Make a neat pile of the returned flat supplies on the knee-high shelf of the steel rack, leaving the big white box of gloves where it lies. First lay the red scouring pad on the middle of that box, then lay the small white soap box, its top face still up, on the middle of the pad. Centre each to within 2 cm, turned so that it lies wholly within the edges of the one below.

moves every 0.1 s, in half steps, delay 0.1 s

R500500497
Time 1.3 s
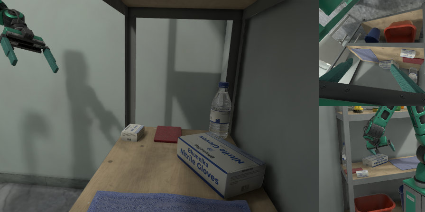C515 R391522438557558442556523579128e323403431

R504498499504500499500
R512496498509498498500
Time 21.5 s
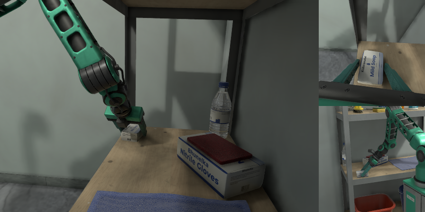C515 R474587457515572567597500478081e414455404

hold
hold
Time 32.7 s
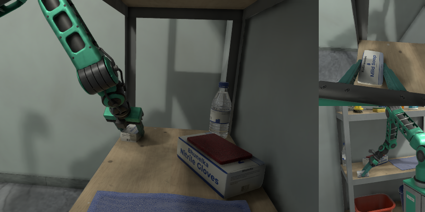C515 R474587456515572568598499478068e414454403

R499482496500502503500
R499466493
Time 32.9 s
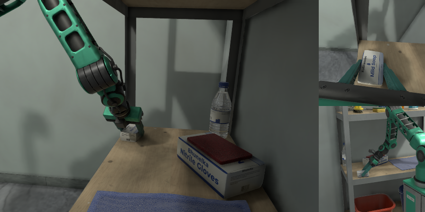C515 R473587456516572567597500477068e414454403

R498456491500502500500
R496460493
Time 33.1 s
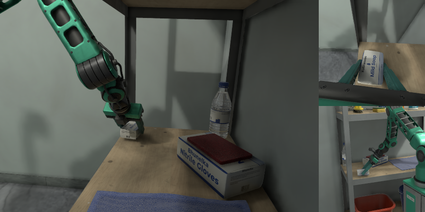C515 R473583455515572567597500477068e412452403

R499470496
R499484496
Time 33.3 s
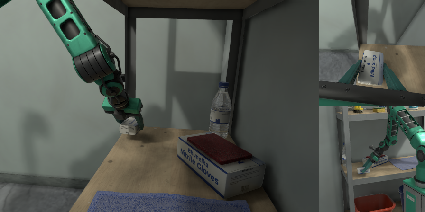C515 R473579455516573567597500477068e410448403

R500494497
hold
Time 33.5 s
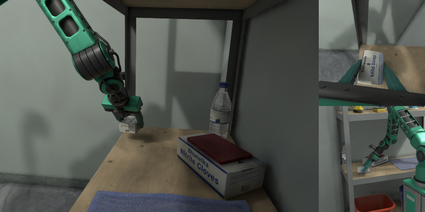C515 R473578454516573567597500477068e409447402

hold
R503494495501506502500
R510492490503512500500
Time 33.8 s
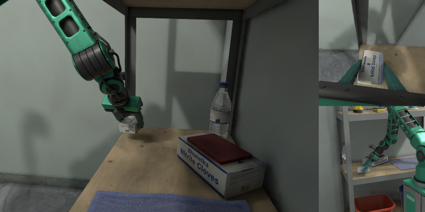C515 R473578454516573567597500477068e409447402

R517486483502522499500
R522484479502530499500
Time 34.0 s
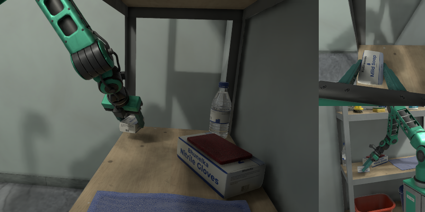C515 R474577453520572566595501470068e408445402

R524480475502534499500
R527480473502536499500
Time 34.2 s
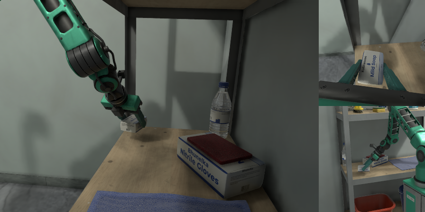C515 R476575452527572565592500461068e407443402

R531478472502538499500
R532482469502538499500
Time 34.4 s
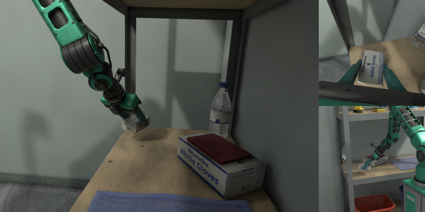C515 R479573449536571561586500449068e404440403

R532482469502538499500
R530482470502538499500
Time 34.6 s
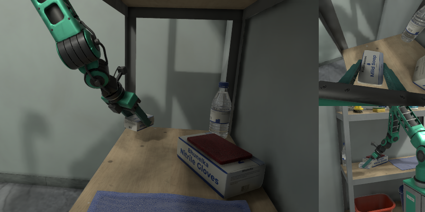C515 R484571445546570554575500434068e400436405

R533482471502538499500
R533484468500538500500
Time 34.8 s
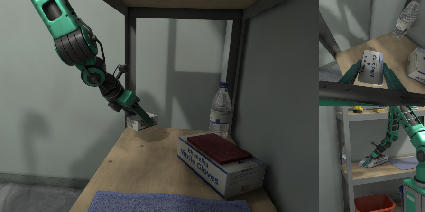C515 R487569442554570547565501424068e398434407

R534484469500538500500
R536482468499540498500
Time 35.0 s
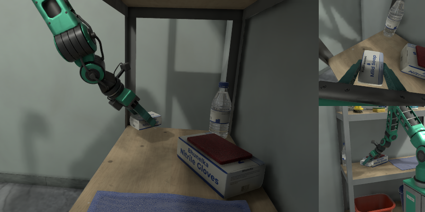C515 R490568439559570541557501418068e397433408

R536484468499540498500
R535486467500538497500
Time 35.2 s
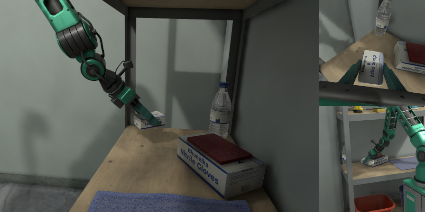C515 R495566435566570529540501409068e394431414

R536488465500538500500e491502543
R538488464500538500500
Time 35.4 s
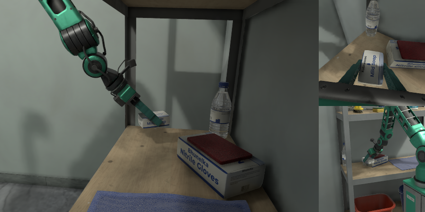C515 R499565431570569520527501404068e393430417

R538488464499540498500
R539490466499540498500
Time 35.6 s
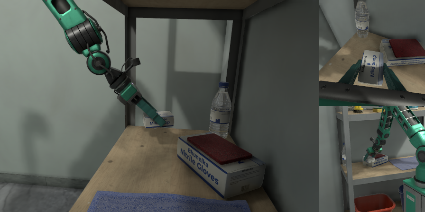C515 R502564429571569512516501401068e393431418

R539490466500540500500
R539490463500538500500
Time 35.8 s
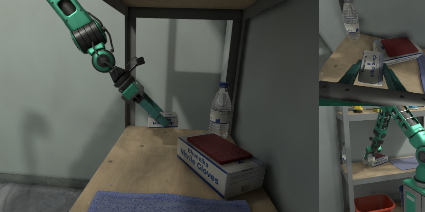C515 R506562425573569501501501400068e393432422

R539492463498538501500
R541494461498540501500
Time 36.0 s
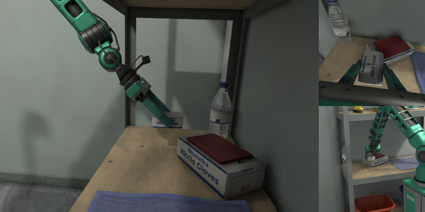C515 R510561421572569491487501401068e394434425

R541496461500540500500
R542494463500538500500
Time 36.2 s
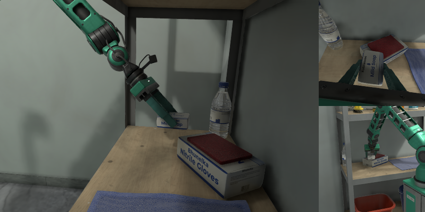C515 R515561417569569480472501404068e396437428

R542496460498538501500
R542498460498538501500
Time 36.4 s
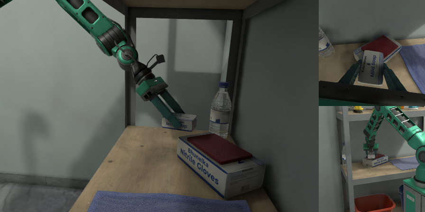C515 R520560413566570471458501409068e399441431

R545500460500538500500
R544500459500538500500
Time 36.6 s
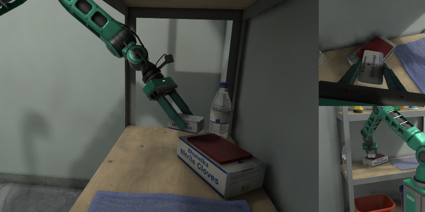C515 R525560408558570459442500418068e405451433

R544502459501536502500
R544504462501534502500
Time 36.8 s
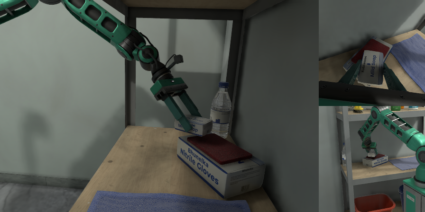C515 R529560405553570453434500425068e407455434

R539506463500532500500
R534510469500528500500
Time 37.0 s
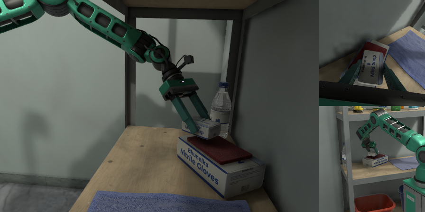C515 R534561400546571447424500435068e413465434

R533510471502524499500
R528512474502520499500
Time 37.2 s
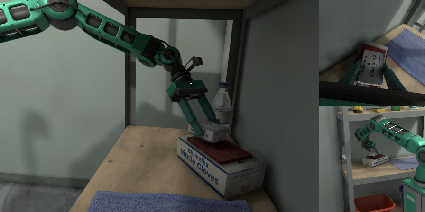C515 R538562397539571442417499444068e417476434

R522514479500514500500
R517518483501510502500
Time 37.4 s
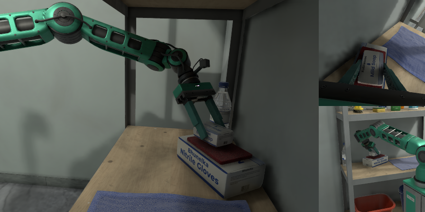C515 R541563394534572439413500451068e421487433

R513512487
R506512492502502499500
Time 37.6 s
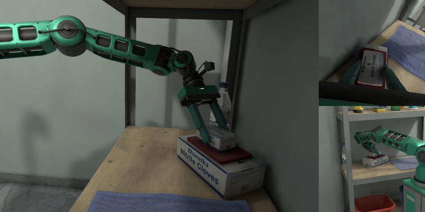C515 R543565393531572438411500455068e424496431

hold
hold
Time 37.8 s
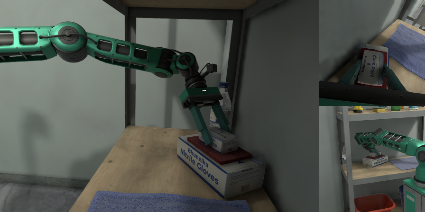C515 R544566392531572438411500455068e425499429

hold
R497504497501500502531
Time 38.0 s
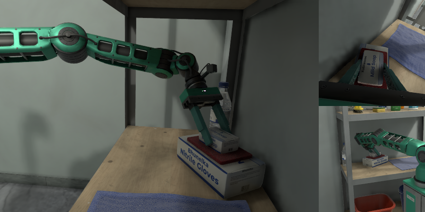C515 R544566392531572438410500455068e425500430

hold
hold
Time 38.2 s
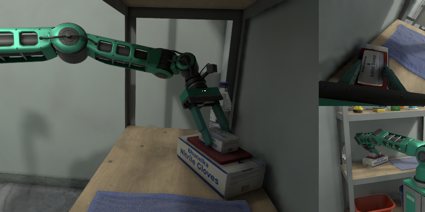C515 R544567392530572438410499456068e425500429

hold
hold
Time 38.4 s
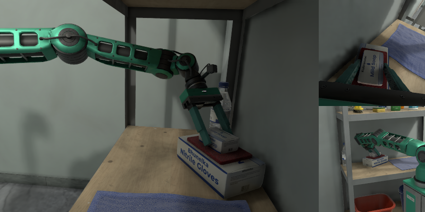C515 R544567392530572438410499456093e425500429

hold
R498496501
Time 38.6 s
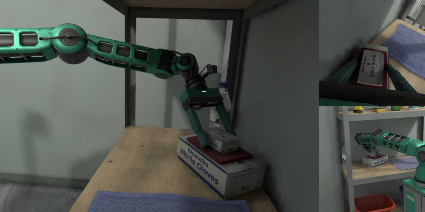C515 R544567392530572438410500455099e425500429

R495490507499500498500
R488478517496498498500
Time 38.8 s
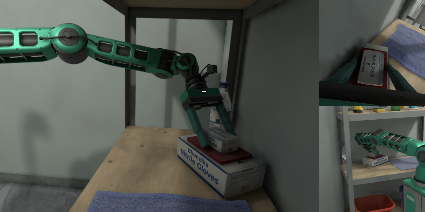C515 R544567392530573438410500456099e425500429

R480468529495498497500
R470462532493494495500
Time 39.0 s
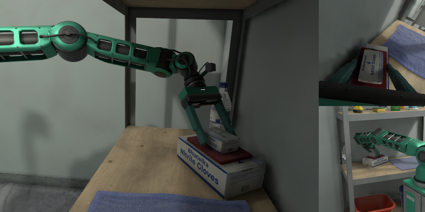C515 R543565394531571437411500455099e424497432

R457462533495486497500e460400540
R444464530495478497500e454374520
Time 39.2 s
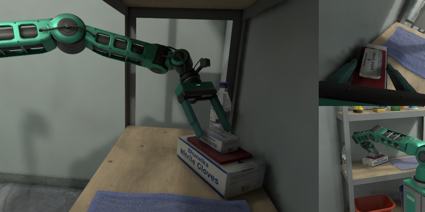C515 R540561398534569436412500453099e420489436

R439474524496472498500e451370496
R437482521497466500500e447378486
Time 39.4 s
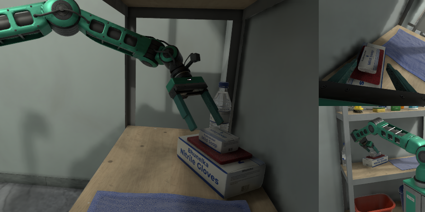C515 R534557402540567438416501446099e416473437

R436488516497464500500e445394483
R433490516500464500500
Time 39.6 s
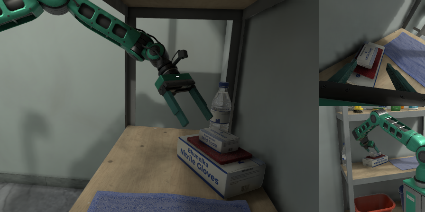C515 R526555405551566444426500433099e406452432

R433490513500464500500
R435490512500466500500
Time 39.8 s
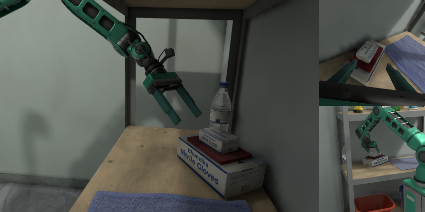C515 R520554406557565450433500425099e403446430

R443494513500470500500
R457494507501476502500
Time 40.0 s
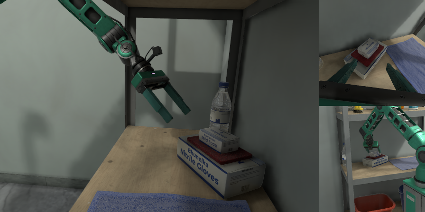C515 R511552408565565459446501416099e395435425

R467496504501482502500
R480496501500490500500
